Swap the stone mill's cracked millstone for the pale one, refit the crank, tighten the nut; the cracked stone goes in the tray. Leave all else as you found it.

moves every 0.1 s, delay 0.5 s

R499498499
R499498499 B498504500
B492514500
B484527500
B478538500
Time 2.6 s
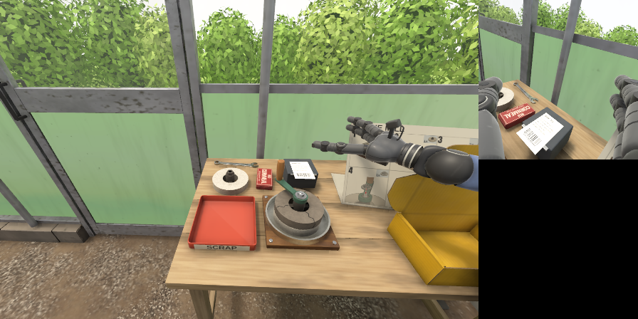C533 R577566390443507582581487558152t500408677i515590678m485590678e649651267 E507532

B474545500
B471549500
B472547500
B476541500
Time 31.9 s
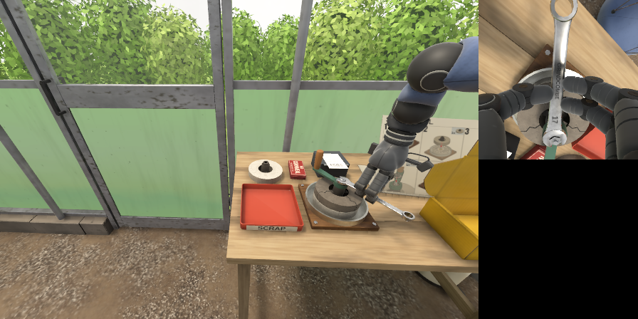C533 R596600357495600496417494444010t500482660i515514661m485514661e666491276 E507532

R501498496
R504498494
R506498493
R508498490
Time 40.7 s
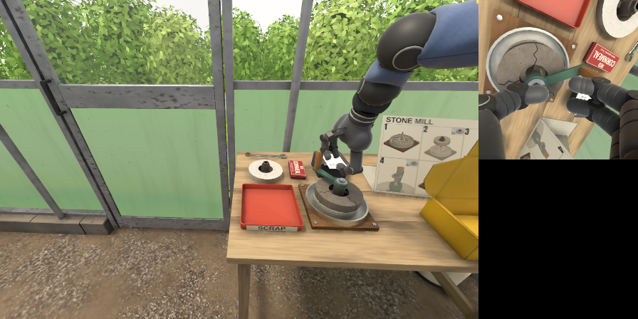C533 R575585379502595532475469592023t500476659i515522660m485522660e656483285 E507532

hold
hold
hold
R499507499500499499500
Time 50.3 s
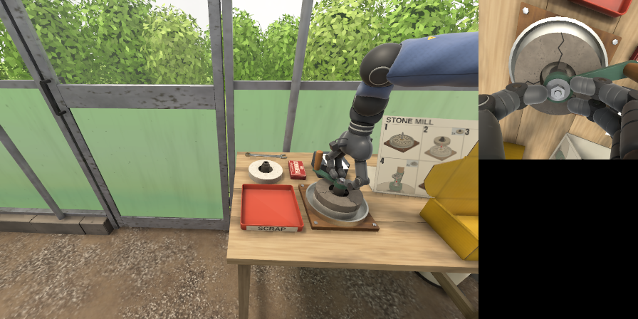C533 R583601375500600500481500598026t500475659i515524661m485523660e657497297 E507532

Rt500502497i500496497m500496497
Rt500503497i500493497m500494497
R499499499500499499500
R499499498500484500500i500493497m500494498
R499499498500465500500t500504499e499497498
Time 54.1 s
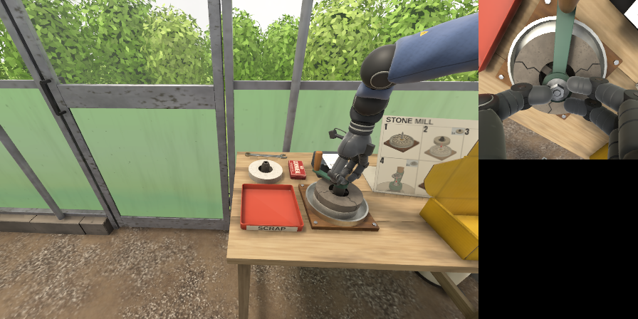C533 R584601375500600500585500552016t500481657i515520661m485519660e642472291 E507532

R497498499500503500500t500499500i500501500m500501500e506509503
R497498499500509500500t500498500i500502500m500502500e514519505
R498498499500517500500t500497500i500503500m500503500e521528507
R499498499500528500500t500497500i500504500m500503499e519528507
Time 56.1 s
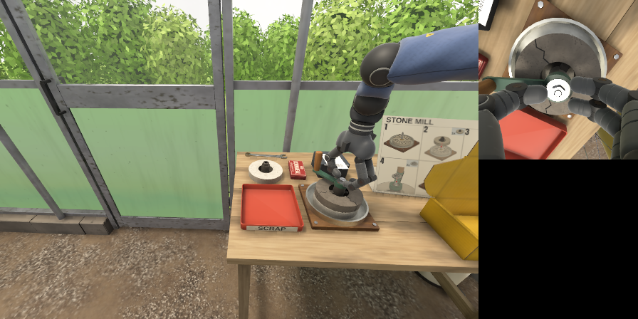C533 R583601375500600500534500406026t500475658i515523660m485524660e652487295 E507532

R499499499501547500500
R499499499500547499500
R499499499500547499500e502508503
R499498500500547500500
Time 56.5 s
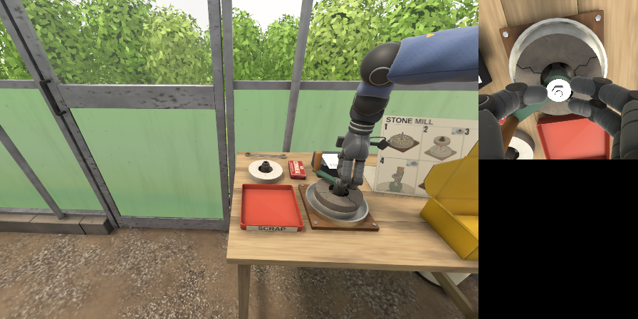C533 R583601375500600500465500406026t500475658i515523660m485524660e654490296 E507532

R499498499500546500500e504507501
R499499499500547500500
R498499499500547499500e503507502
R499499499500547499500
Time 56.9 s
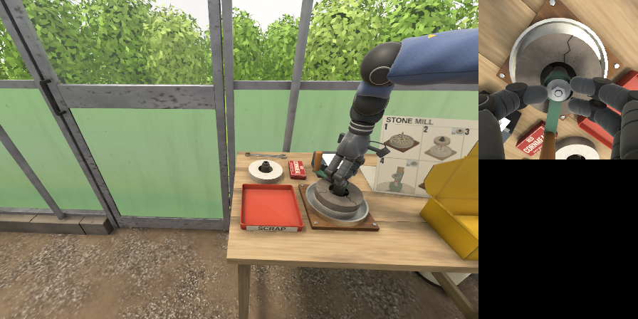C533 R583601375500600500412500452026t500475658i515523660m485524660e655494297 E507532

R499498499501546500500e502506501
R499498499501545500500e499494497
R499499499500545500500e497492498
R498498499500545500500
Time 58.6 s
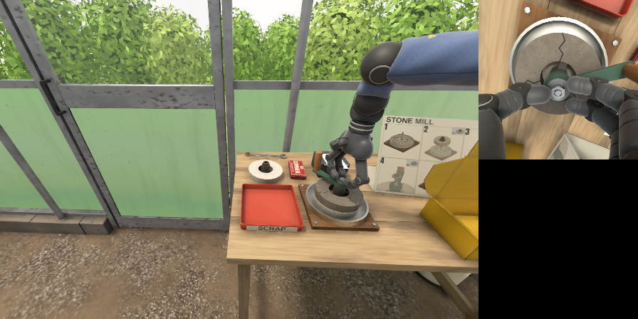C533 R583601375500600500479500598018t500480658i515519660m485521660e656496297 E507532

Ri500495500m500496500
Ri500496500m500496500
R499499499m500496500
Rm500496501
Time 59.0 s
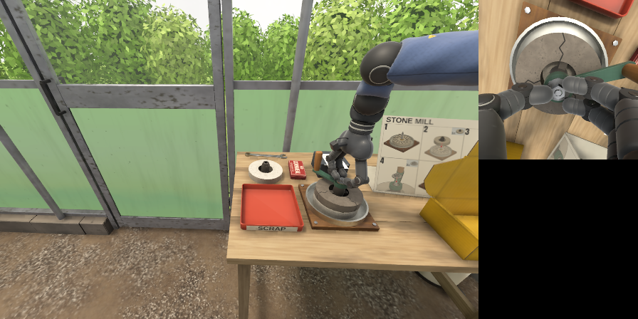C533 R583601375500600500479500598011t500481659i515513660m485516660e657496297 E507532

Rt500503499m500501500
Rt500506498i500497498m500499499
Rt500508498i500495498m500497498
Rt500505499m500497499
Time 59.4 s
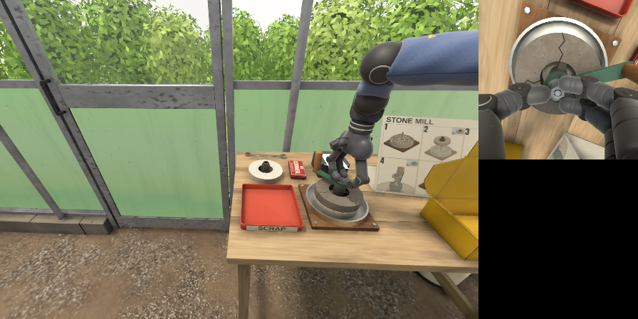C533 R583601375500600500479500598009t500479659i515509660m485512660e656496297 E507532

Rt500503499i500496498m500499499
R499499500500493500500e499498500
R499500500500475500500
R499500499500460500500e498496499
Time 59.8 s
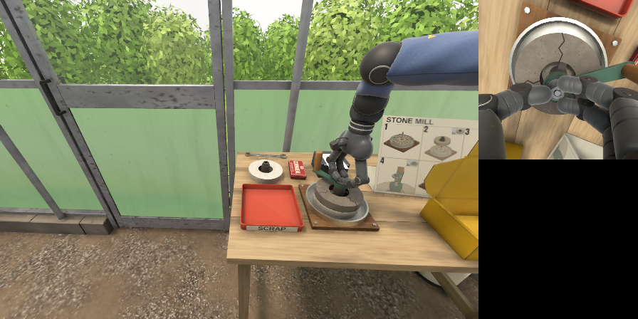C533 R583601375500600500479500598005t500481658i515508660m485510660e657496297 E507532

R500500499500454500500
R500501500500453500500e498496499
R500501500500451500500t500504498i500495497m500498499
R499501500500451500500e498496499
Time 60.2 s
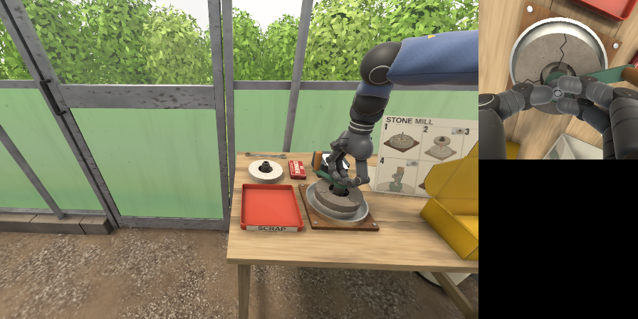C533 R583601375500600500470500595004t500482658i515508661m485509659e656496297 E507532

R499501500500450500500
R500501500500450500500t500505498i500493497m500497499e497494499
R500501500500450500500
R499501500500450500500e497494499
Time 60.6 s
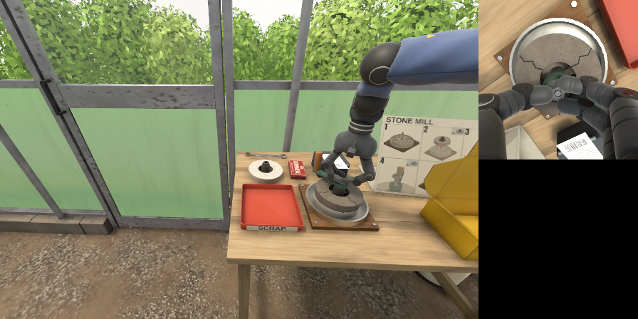C533 R583601375500600500417500556004t500482658i515509660m485509659e655493296 E507532

R499501500500450500500
R499501500500451500500e497495499
R499501500500451500500
R499501500500450500500e496494499
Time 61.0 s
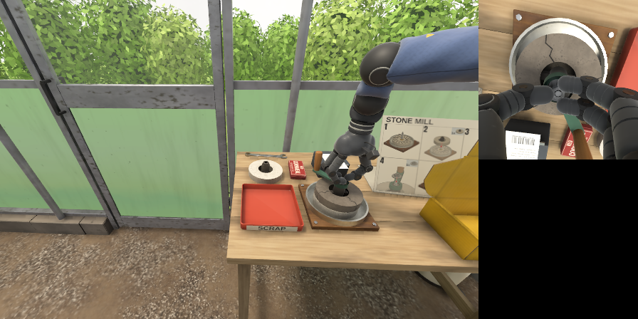C533 R583601375500600500401500485004t500483658i515509660m485509659e654490296 E507532

R499501500500450500500
R499501500500450500500e496493499
R499501500500450500500
R499501500500450500500e496494499
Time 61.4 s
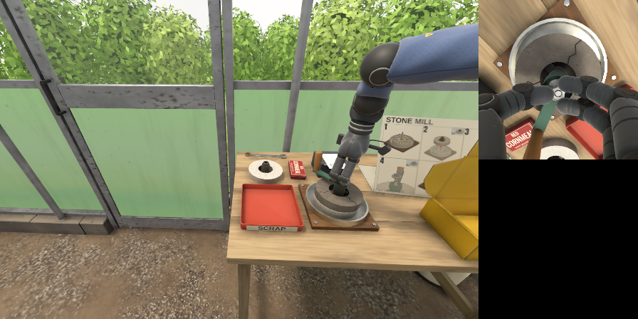C533 R583601375500600500437500423003t500483658i515509660m485509659e652486295 E507532

R499501500500451500500
R499501500500450500500e496493498
R499501500500450500500
R499501500500450501500e495493498
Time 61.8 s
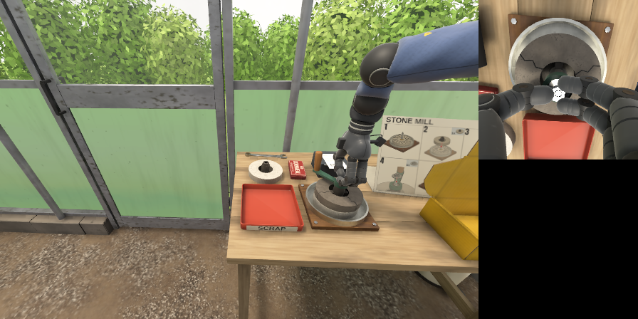C533 R583601375500600500497500400003t500483658i515509660m485509659e650483294 E507532

R499501499500451501500
R499501499500450500500
R499501499500450500500e493492500
R499501499500450500500
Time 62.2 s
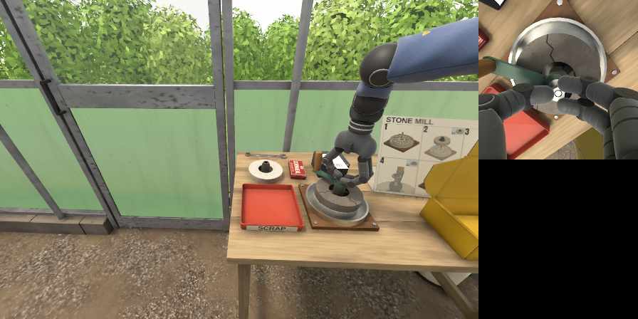C533 R583601375500600500572500431003t500483658i515508660m485509659e647479293 E507532

R499501499500450500500e493492499
R499501499499450500500
R499501499499462500500
R499501499500482501500
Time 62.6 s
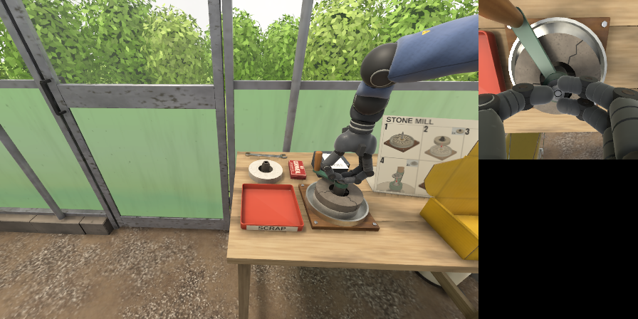C533 R583600375500600500600500497003t500483658i515508660m485509659e645475292 E507532

hold
R500501499500499500500
hold
hold
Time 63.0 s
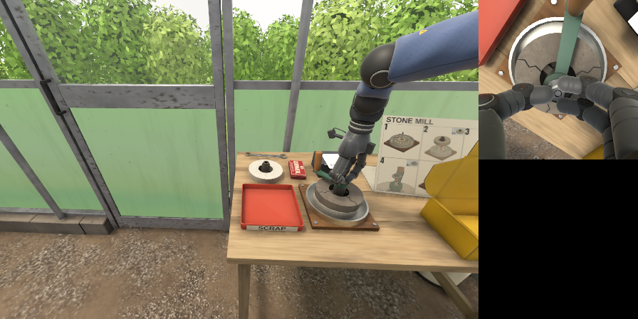C533 R583600375500600500577500564003t500483658i515508660m485509659e641470291 E507532

R499500499500501500500t500503499i500497498m500499499
R499498499500505500500t500501500i500499500m500499500e507509503
R499498499500512500500t500498500i500502500m500501500e516521506
R499499499500521500500t500497500i500503500m500503500e521530508
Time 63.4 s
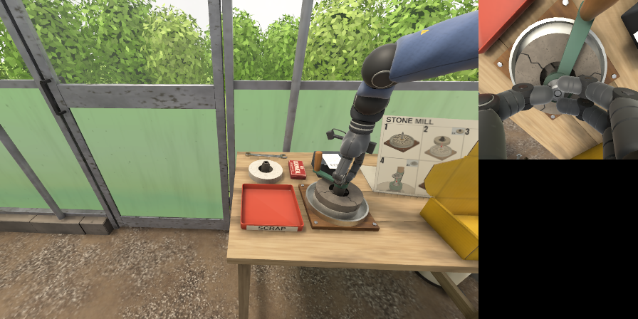C533 R583600375499600500571500571003t500482658i515508660m485509659e641470291 E507532

R499499499500533500500t500496500i500505500m500504500
R499499499500543499500t500494501i500511500m500508500
R498498499500548499500t500494501i500512499m500507500
R498499499500549500500t500497500i500507500m500506501
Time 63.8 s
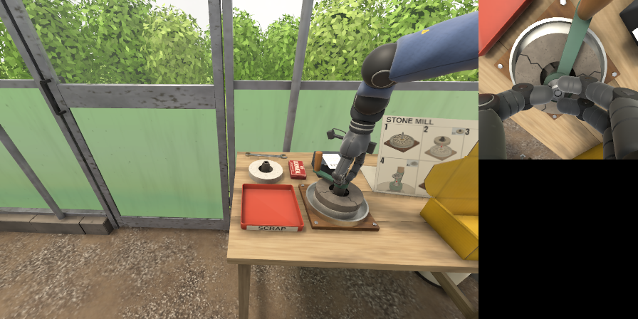C533 R583600375500600500575500566004t500482658i515508661m485509659e642471291 E507532

R499499500500549500500t500502500i500502500e506510503
R499499500500549499500t500505500
R499498499500549499500t500504500
R499499499501549500500e506510502
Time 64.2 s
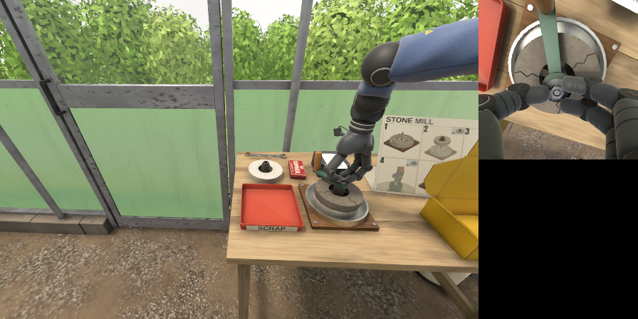C533 R583600375500600500598500518016t500477659i515515660m485515659e648480293 E507532

R499499499501548500500e501501500
R498498499500546500500
R498498499500545499500e502506503
R499499499500547499500
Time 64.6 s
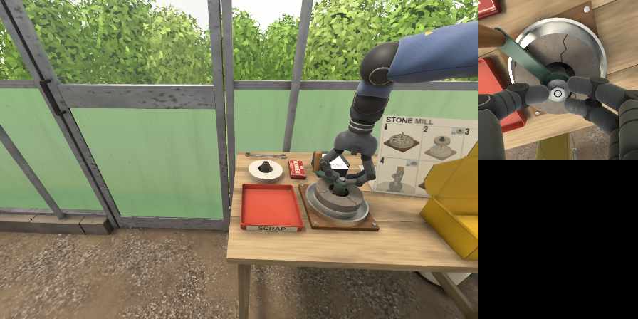C533 R583600375500600500585500447019t500478659i515520660m485519660e651484294 E507532

R499499500500548500500e504509502
R500499499500549500500
R499498499500549500500e504509502
R498498499500548500500
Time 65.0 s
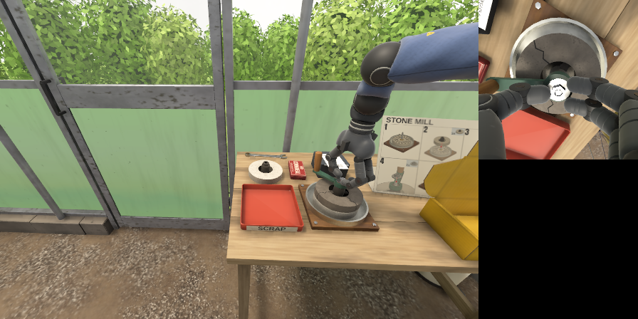C533 R583600375500600500529500404018t500479659i515520660m485519660e652486294 E507532

R499499499500548499500e504509503
R499499499500549499500
R498499500500549499500e504508503
R499499499500548500500
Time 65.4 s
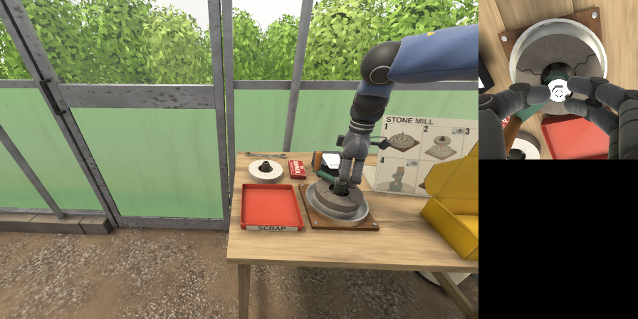C533 R583600375500600500458500409018t500479659i515520660m485519660e653489295 E507532

R499498499501547500500e504507501
R499499499501546499500
R498499499500546499500
R499500499500547500500e503509502
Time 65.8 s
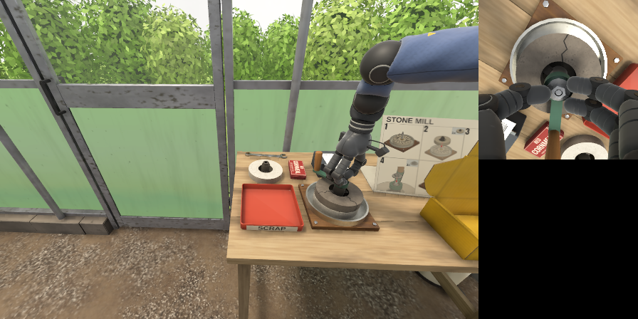C533 R583600375500600500408500461018t500479659i515520660m485519660e655492296 E507532

R500500499500547500500
R499500499500546500500e504508501
R498500499500545500500e499496499
R499500499500541500500e497491497
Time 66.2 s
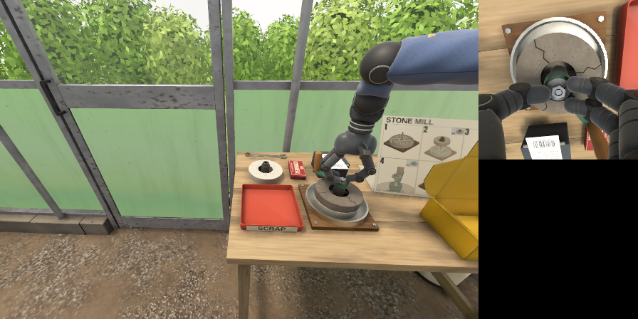C533 R583601375500600500405500531018t500479659i515520660m485519660e656495297 E507532

R499500499500525499500m500501501
R499500499500509500500
hold
Ri500501501
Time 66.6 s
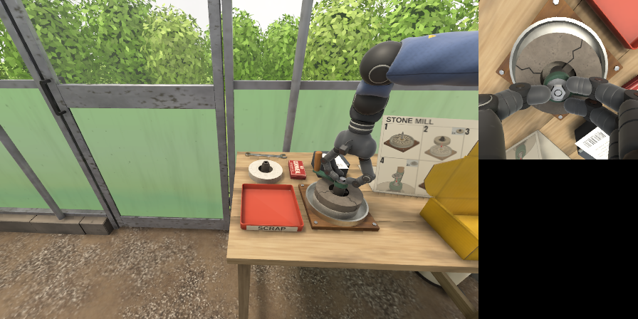C533 R583601375500600500448500585017t500479658i515519660m485519660e657498297 E507532

Rt500504500i500497501m500497501
Rt500505500i500496500m500496500
Ri500495500m500495500
Rt500499500i500495500m500495500
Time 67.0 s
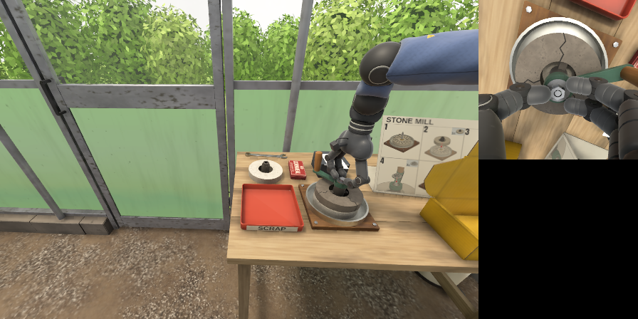C533 R583601375500600500477500597017t500479658i515519660m485519660e656495297 E507532

Ri500495500m500496500
Ri500495500m500496500
Ri500496500m500496500
R499500499i500496501m500496501
Rt500501500i500501500m500501500
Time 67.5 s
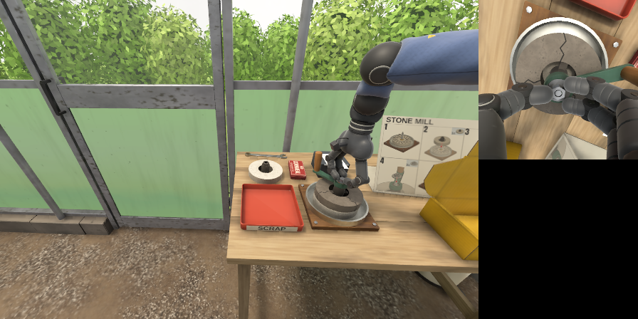C533 R583601375500600499477500597011t500482658i515515660m485515660e656495297 E507532

Rt500504499i500499499m500500499
Rt500506497i500498498m500498498
Rt500506497i500496498
R499500500500496499500t500506498i500495498m500496499
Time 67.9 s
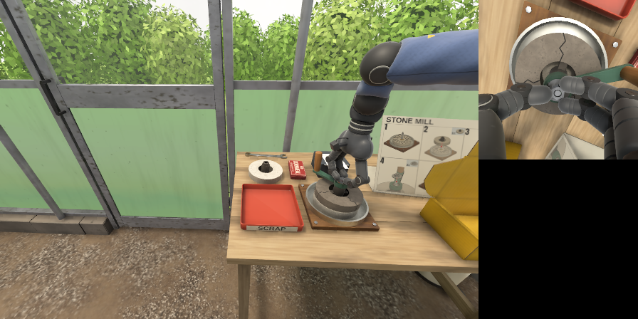C533 R583601375499600499477500597007t500481658i515510660m485511660e656495297 E507532

R499500500500479500500
R499500499500461500500e499496498
R499500499500452500500m500498499
R499500499500450500500e497494499
R499500500500450500500
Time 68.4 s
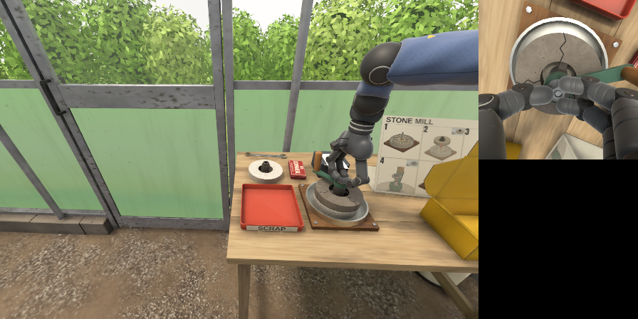C533 R583601375500600500476500597004t500482657i515510659m485509659e656495297 E507532

R499500500500450500500e497494499
R499500500500451500500
R499500500500450500500e497495499
R499500499500450500500
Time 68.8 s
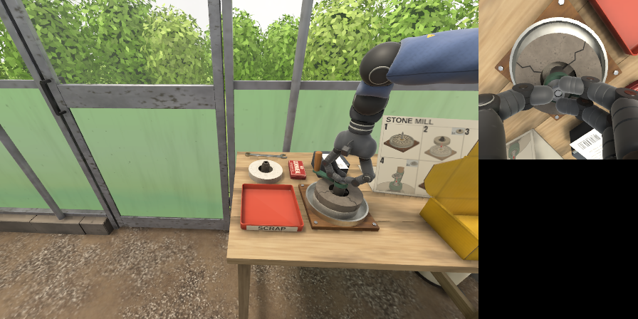C533 R583601375500600500428500570004t500483658i515510659m485508659e655493296 E507532

R499500499500450500500e496494499
R499500500500451500500
R499500499500450500500e496493499
R499500499500450500500
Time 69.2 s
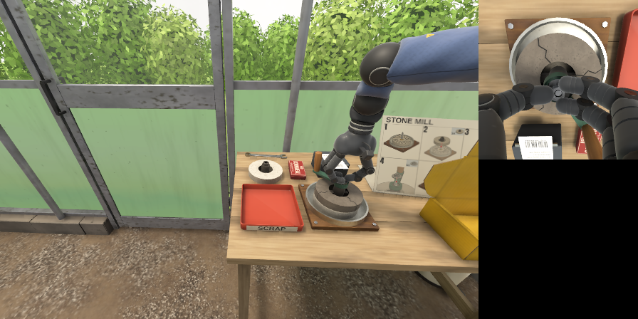C533 R583601375500600500400500504004t500483658i515510659m485508659e654490296 E507532

R499500499500451500500e496493499
R499500499500451500500
R499500499500450500500
R500500499500451500500e496493498
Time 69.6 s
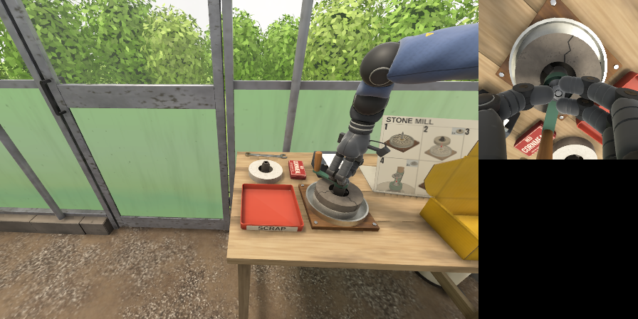C533 R583601375500600500418500443004t500483658i515510659m485508659e652487295 E507532

R500500499500451500500
R500500499500450500500e495493498
R500500500500450500500
R500500499500451501500e495493498
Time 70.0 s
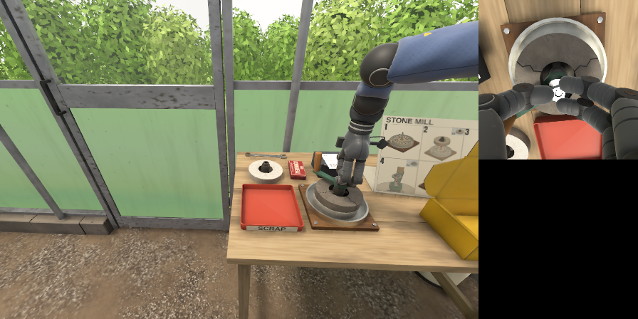C533 R583601375500600500487500401004t500483658i515510659m485508659e650483294 E507532

R500500499500451501500
R500500500500450500500
R500500500500450500500e494492499
R500500500500450500500
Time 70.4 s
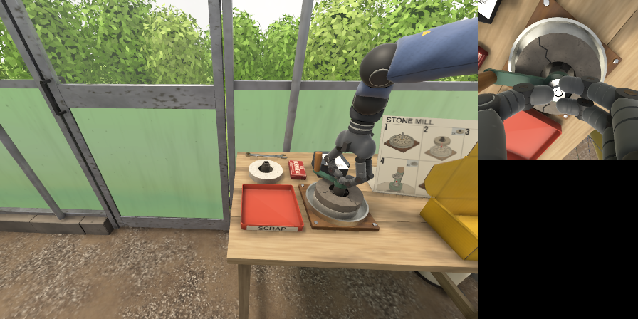C533 R583601375500600500549500413004t500483658i515510660m485508659e647479293 E507532

R500500500500451501500e494491498
R500500500500451501500
R500500499500451500500
R500500499500460500500
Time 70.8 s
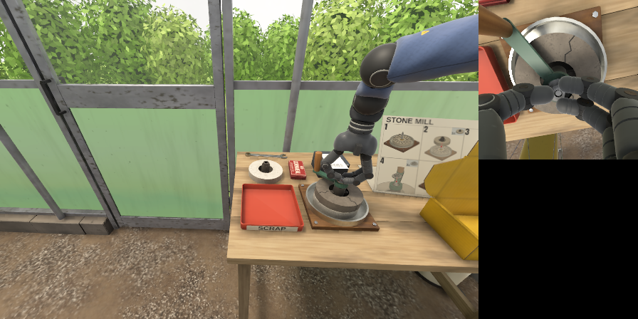C533 R583600375500600500598500478003t500483658i515510659m485508659e645475292 E507532

R500500500500479500500e496497500
R500500500500494500500
hold
hold
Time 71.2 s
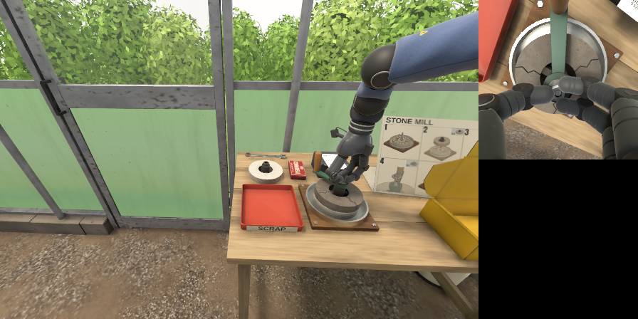C533 R583601375500600500587500549003t500483658i515509659m485508659e641470291 E507532

R499499499500502500500t500503499i500497499m500499500e505507502
R499498499500505500500t500501500i500499500m500499500e510512503
R500498500500512500500t500498500i500501500m500501500e517522505
R500499500500521500500t500497500i500503500m500503500e518523506
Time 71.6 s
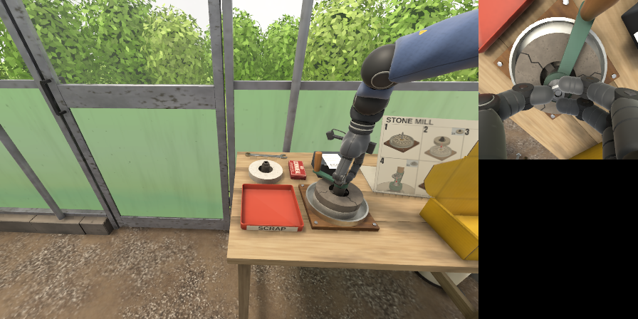C533 R583601375500600500571500571003t500483658i515509659m485508659e639468291 E507532

R499499499500533500500t500496500i500505500m500504500
R498498499500543499500t500493501i500511500m500511500
R498499499500547499500t500488500i500514500m500514500
R499499500500548500500t500488501m500512500e507511503
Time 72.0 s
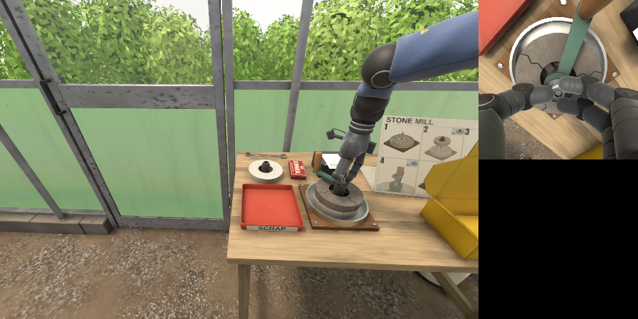C533 R583600375500600500575500567004t500482659i515509660m485509660e641470291 E507532

R499499499500548500500t500493501m500508501
R499499499500547500500t500503500
R499499499501547499500e506510502
R499499499500548499500
